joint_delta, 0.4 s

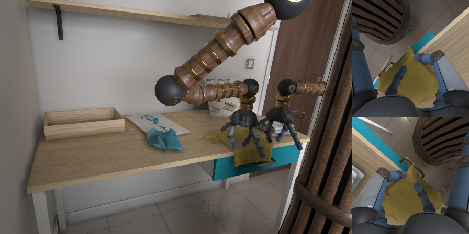R joints 71 53 -135 135 35 -91 -11, 323 -151 44, -1 0 -100, 1 100 0, 35, tips 0 -27 179, 146 0 158, 0 28 179, -146 0 157. L joints 57 50 -129 131 36 -93 -3, 330 83 46, 0 0 -100, 2 100 0, 35, tips 0 27 179, 146 0 158, 0 -28 178, -146 0 158. Torso joints 488. Base. Camera -416 814 498, 85 -42 -32, -42 -90 7

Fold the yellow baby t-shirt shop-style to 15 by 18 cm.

R495501527508517484494499t500499500i500500500m500500500r501500500 L495504523506517488495501t500500500i500500500m500500500r500500500 B500500500
